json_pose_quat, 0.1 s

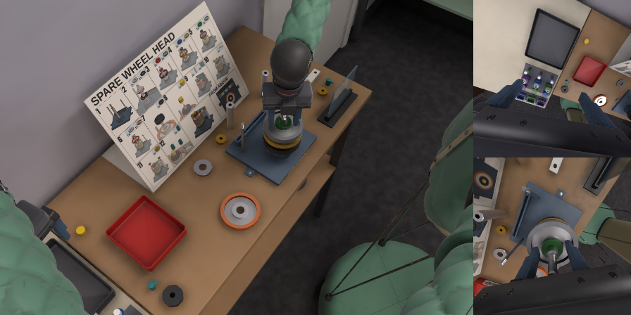R 525 8 999, 0 0 -100, -86 -50 0, 50. L 708 594 1186, 0 0 -100, 0 -100 0, 110. Camera 298 659 1903, 26 -47 -84, -88 -47 -1
{"right": {"position": [0.525, 0.008, 0.999], "rotation": [0.000, 0.867, -0.498, -0.002], "gripper": 0.050}, "left": {"position": [0.708, 0.594, 1.186], "rotation": [0.001, 1.000, 0.000, -0.001], "gripper": 0.110}}

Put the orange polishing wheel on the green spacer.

{"right": {"position": [0.526, 0.008, 1.007]}}
